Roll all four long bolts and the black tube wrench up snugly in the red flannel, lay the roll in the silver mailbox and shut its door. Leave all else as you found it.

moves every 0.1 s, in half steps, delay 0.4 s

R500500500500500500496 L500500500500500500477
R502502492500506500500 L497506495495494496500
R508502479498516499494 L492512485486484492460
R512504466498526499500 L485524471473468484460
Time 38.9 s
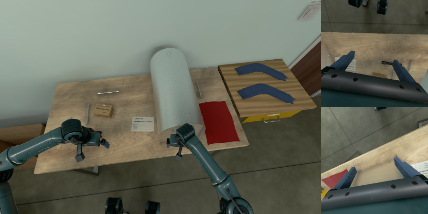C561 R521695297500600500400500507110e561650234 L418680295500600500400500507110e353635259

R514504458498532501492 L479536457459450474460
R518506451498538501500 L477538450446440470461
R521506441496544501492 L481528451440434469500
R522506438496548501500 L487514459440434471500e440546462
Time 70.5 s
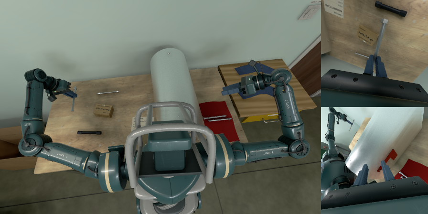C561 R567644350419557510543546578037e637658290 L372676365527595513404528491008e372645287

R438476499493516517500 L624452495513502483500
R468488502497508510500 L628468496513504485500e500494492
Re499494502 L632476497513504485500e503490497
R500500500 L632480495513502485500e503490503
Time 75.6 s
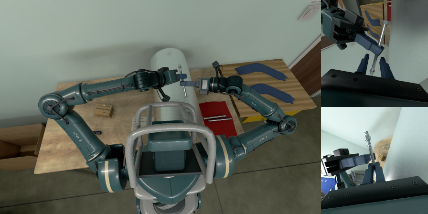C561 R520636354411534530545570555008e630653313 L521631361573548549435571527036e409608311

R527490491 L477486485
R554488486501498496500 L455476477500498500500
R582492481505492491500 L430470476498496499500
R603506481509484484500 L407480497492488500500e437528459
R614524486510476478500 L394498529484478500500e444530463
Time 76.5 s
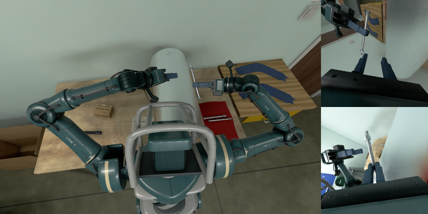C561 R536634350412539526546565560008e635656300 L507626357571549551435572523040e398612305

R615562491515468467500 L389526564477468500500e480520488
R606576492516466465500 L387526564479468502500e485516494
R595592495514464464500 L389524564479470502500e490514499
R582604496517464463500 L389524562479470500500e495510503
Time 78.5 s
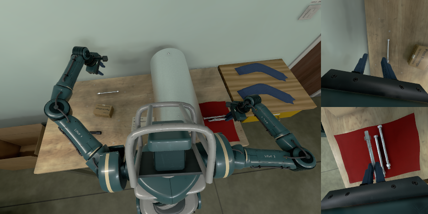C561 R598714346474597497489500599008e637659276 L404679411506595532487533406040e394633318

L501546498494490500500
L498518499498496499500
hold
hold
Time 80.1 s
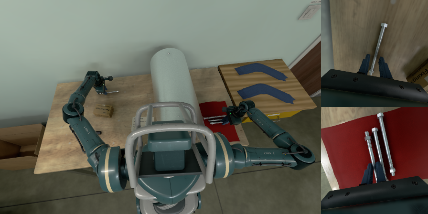C561 R598729346474596497489500599015e637658278 L393729406499599514513514402026e395653326

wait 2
R500478500 L500506500
R498450499 L500504500500500500474
R498420501498504501500
R496400501494508507506
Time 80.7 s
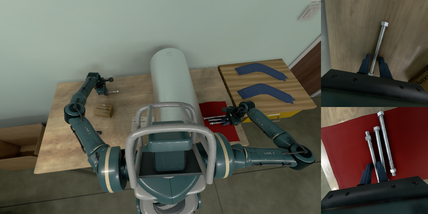C561 R598729346474596497489500599017e637658279 L393731406498599514513514402026e395655326

R496382501489516516500
R494372498485524523510e501506504 L499498502
R492366500482530526500e501510517 L500478500
R487364501482532528504 L500450500
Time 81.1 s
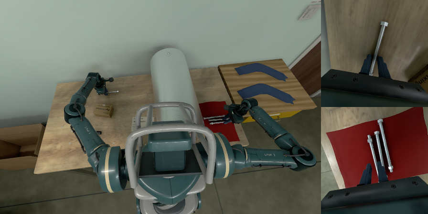C561 R598720346474596497490500600017e637658277 L393731405498599514513514402015e395655326

R482362499479534530500 L500416500502504499500
R469364498479534531504 L500392500504508499500
R451370499478536533500 L501378502510512501500
R432376498478538535500 L501372502515516500500
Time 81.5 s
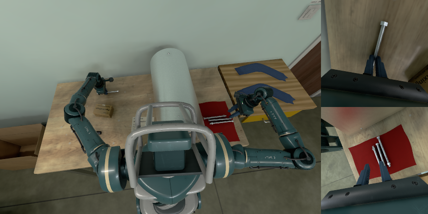C561 R597693346460591494505509599028e637659278 L393730406498599514513514402008e395654326

R412388496476538535500 L501368502517522499500e486452467
R397400496476538535500 L503366503519526497500e490452468
R387414497478536535500 L515368500521528498500e489458466
R380422498478534533503 L527370493523528498500e487462463
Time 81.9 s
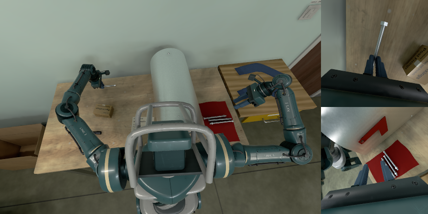C561 R591665345440580494526527593036e637659284 L393709406499598518508518402008e392645322

R374432496479534531500 L548380484526530497500e483468458
R377440495481532530500 L572392474528534497500e478474452
R402456495485524525500 L595412466528534497500e478482452
R430470497489518518500 L609428458526532497500e479490457
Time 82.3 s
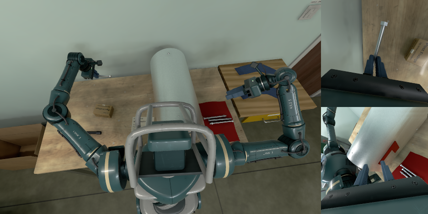C561 R571644344422563501541549577036e637658290 L394681407505595531491532406008e390636315

R465484500495510511500 L617450454524530496500e483494464
L622462451524528496500
L624472452521526498500
L626476450519526497500
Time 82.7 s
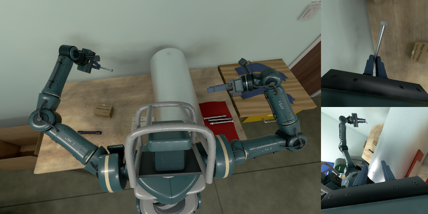C561 R547632343413548512545566560039e636656298 L408658402516587547470550418008e385630305

L624480450519526497500e502488494
L624482450519526497500e507484498
R498500499 L627480448521528498500e513480506
L627480448521528498500e520478512
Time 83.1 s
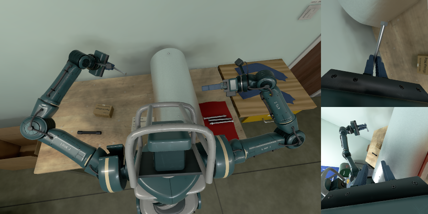C561 R543630343411544515544570557039e635656299 L434649392528577557456563436008e383629299

L625480448519526497500e524472517
L627480446519526497500e533468522
L627478446522526496500e539464523
L625480446521526498500e547462526
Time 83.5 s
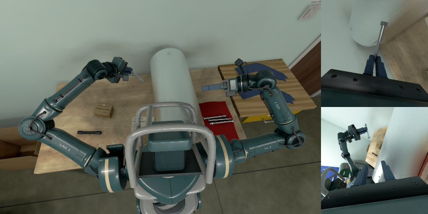C561 R542630343411544515544570557039e635656299 L460644381541568561446572456008e384625299

L625480446521528498500e555460528
L623480445521526498500e563458528
L623480445519526497500e569458528
L619480446519526497500e574462525
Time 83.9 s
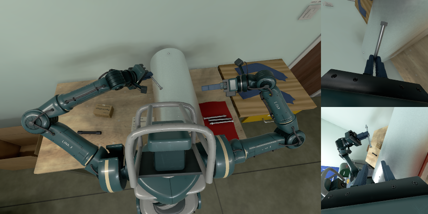C561 R542630343411544515544570557039e635656299 L487640370554557562442578479008e391618303

L595484458515520498500e561472519
L564488470511514497500e544482514
L531492486507508498500e521492508
hold
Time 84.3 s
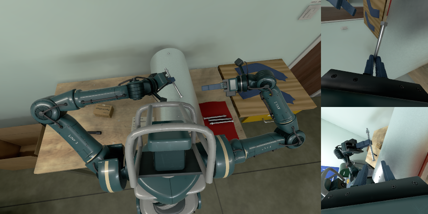C561 R542630343411544515544570557039e635655299 L514635359566547558441581502008e405609309

hold
hold
L500500500
R498502501
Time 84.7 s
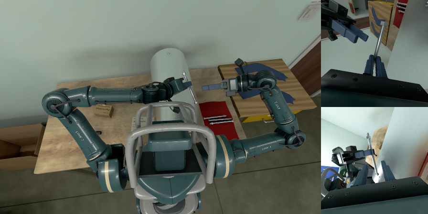C561 R542630343411544515544570557039e635655299 L529633352573541555443580516008e415605312

R485508502
R469516506
R456522508
R450526509
R452524507
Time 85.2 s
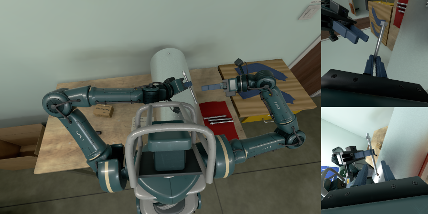C561 R542630343411544515544570557039e635655299 L529633352573541554443580517008e414605312

R461518506
R479510502
hold
hold
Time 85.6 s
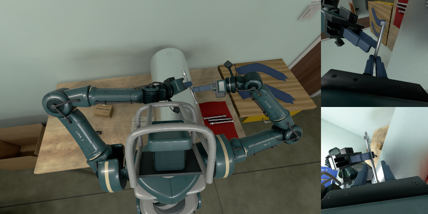C561 R533635345411544515544570557039e634655304 L529633352573541554443580516008e414605312

R500500500500500500461
hold
hold
hold
hold
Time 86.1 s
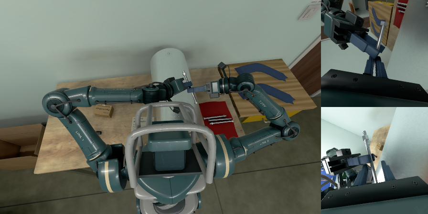C561 R529637345411544515544570557039e633655308 L529633352573541554443580517008e414605312

R503502503
hold
hold
hold
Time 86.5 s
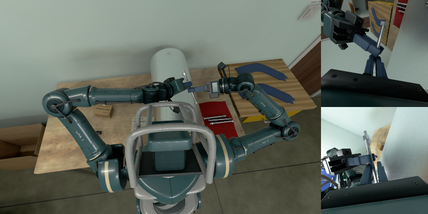C561 R528636345411544514543570557012e633655308 L529633352573541555443580516008e415605312

hold
hold
hold
L497496497500500500532
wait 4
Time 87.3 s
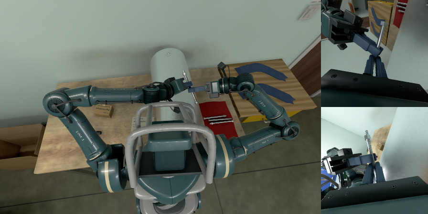C561 R528636345411543514543570557008e633655308 L529633353573541555443580516008e415605312

hold
hold
hold
R511494497 L493496494
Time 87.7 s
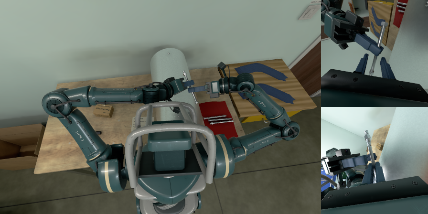C561 R529637345411544515544570557008e633655308 L529633352573541555443580516040e415605312

R529486494 L478488483
R557486491503496497500 L454478471502502501500
R586492491507490490500 L432476460501506502500
R607510488511482484500 L411488463504512507503e410542456
R615532489512476479500 L394508472506520514500
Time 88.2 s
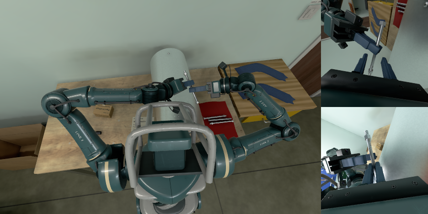C561 R530636345411544515544570557008e633655307 L528632352573541555443580516040e414605311

R619548490516472473500 L381524479509526519503
R621554492518468472500 L375532486510530524500
R616564493519466470500 L377536486510530524503e422600451
R610578493519466468500e502510471 L379536487510530524500e437590443
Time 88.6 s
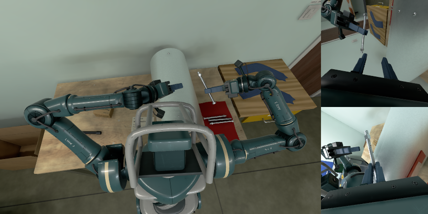C561 R549636343414550509543563565008e636656297 L512629344575543551441578522043e400610304

R595594493522464467500e502510471 L379538487512530524500e451580438
R581608494522462467500e501508465 L377544488512532524500e462570435
R564620495522464467500e500504463 L379550487510532524504e473556434
R551626496522464467500e501504461 L379554487509532526500
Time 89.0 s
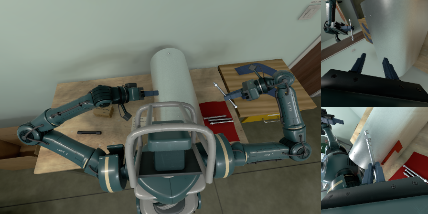C561 R574648341425566499537545581008e637658287 L486636340577551538436566540049e380631296

R536628498519466468500 L383558488509532526500
R525628499519466468500 L382564490511532526500
R516626500521468470500 L384570490511530526500
R512626501520470472500 L387574489509530526500
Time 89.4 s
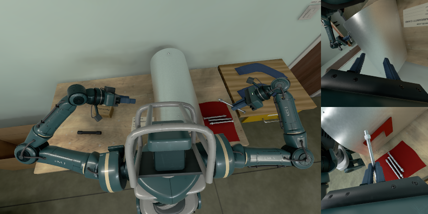C561 R590671340443582493522524595008e637659279 L461645337575561525438551559053e371646281

R508608500515474477500 L391578490509532526503
R504578501511480484500e501500496 L392582493509532526500
R502546501507488490500e502508499 L394586493509530526500
R500518500e501504498 L396588492509530526500
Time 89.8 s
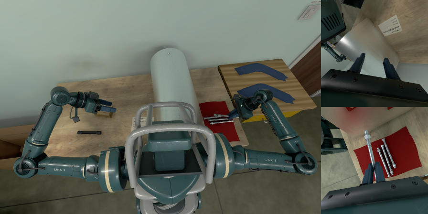C561 R595699340464593494501507600008e637659273 L436658334568572514446536576053e369654270

R500502500 L396590492511530526500
L396590492511530526500
L398588492509530526500
L398588492509530526500
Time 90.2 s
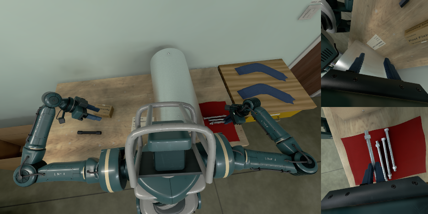C561 R595714340475597497489500599008e637659272 L414675332557582505460522589056e369658262

L398588492510530524500
L400586493512530524500
L412574496511526522500
L435556496508518517500
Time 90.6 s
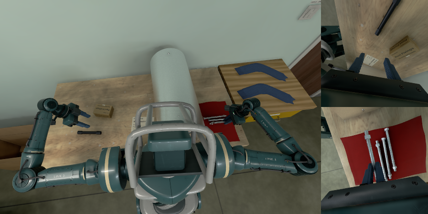C561 R595714340475597497489500599008e637659272 L393694330543590500479510597056e369660257

L461534497503510511500
L484514500
L497502503501502502500
hold
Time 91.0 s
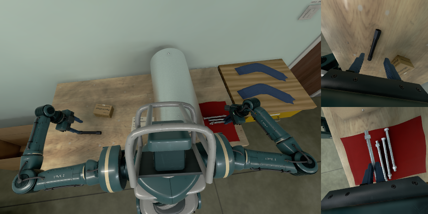C561 R595714340474597497489500599008e637659272 L373710328529596499499501600056e370660255

L500500500
hold
R500508500 L506506500500500500494e500506500
R500526500 L516518500e501506498
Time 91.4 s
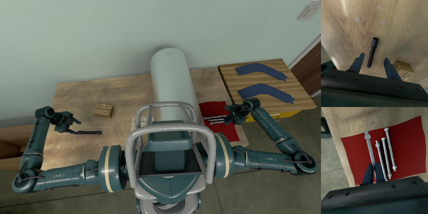C561 R595714340474597497489500599008e637659272 L370713328526597499502500600056e370660255

R500546500 L530536498500502500490e501504496
R502560501 L540552497e501502496
R502560499e502494509 L540560499
R500546500e504490509 L531560500e499500504
R500528500502500501510 L519550499e500504506
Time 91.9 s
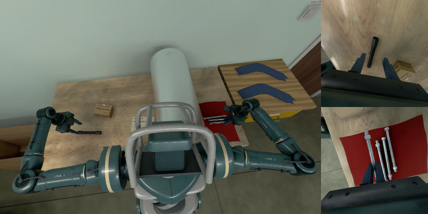C561 R595716340474597497489500599008e637659272 L372715328526597500502500600050e370661254

R500512500500500500509 L508536500e500506506
L502518501
L500512500
hold
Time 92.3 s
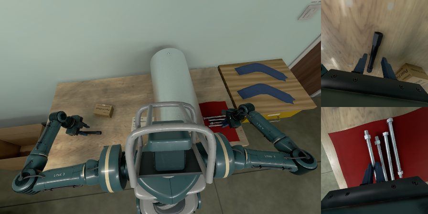C561 R595728341474597497489500599008e637658274 L379727328526597499503500600041e370661254

hold
hold
hold
R500488500500500500506 L500506500
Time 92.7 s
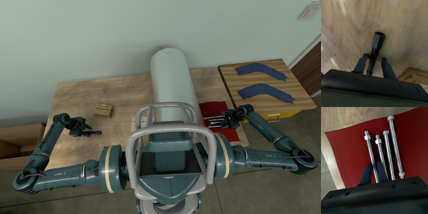C561 R595729341474596497489500599017e637658274 L380731327525597499503500600041e369661255

R498476501500500500530 L500504500500502500460
R491476510 L500502500
R486486519500500500540
R484494527 L501502504502500499500
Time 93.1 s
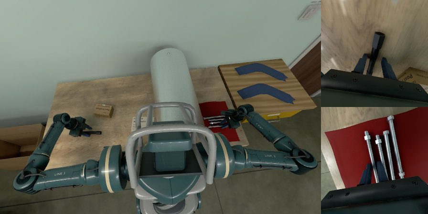C561 R595729341474596497489500599017e637658274 L380731327525597499503500600041e369661255

R484498527500500500540 L501498504
R485498523500500500533 L499480502
R486498519500500500532 L500454500
R493500510 L500422500504502499500
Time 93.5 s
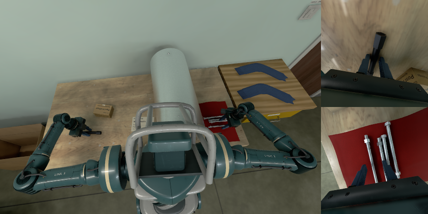C561 R594725342474596497489500599050e637659276 L380731327525597498504501600023e369661255

R499504504 L500398500506504500500
R502514501 L502384501513508499500
R502524501500500500460 L501380502519512499500e504506487
R500522500500500500460 L501376502523514498500e504506493
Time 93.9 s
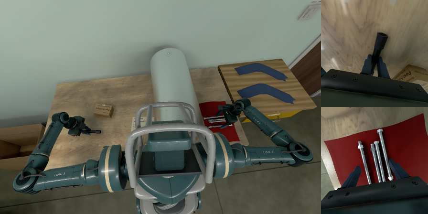C561 R591725347474596497489500599086e637659282 L380726327526597499504500600017e370661254

R500512500501500498460 L503372505527518499500e502504501
R500504500501500498460 L507372506530520498500e500500506
R500502500500500500463 L516374509532520498500e496498515
L536378512534522497500
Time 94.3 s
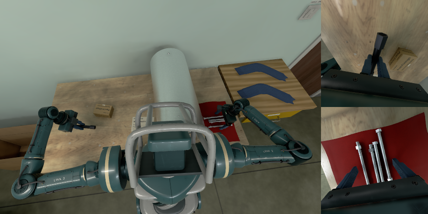C561 R591727348474596497489500599098e637660283 L380703328526596507509491599017e370661250

L558388516536522498500
R501500498 L581402521538524498500
L601418524538524498500
L613436527536522498500
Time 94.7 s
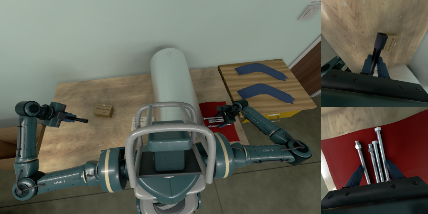C561 R591729348474597497489500599062e637659283 L382676330529593523522470593017e370662252

R500500500500500500495 L619452527534522497500
L625464529532520497500
R500500500500500500515 L627472529532520497500
L629478530530520496500
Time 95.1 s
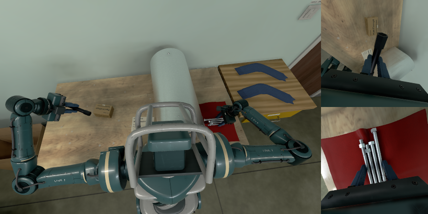C561 R591729348474597497489500599047e637659283 L398655334536584542536446576017e369659257

L627480527530518496500
L629480528530518496500e504466553
L627478527530518498500
L627476527530518498500
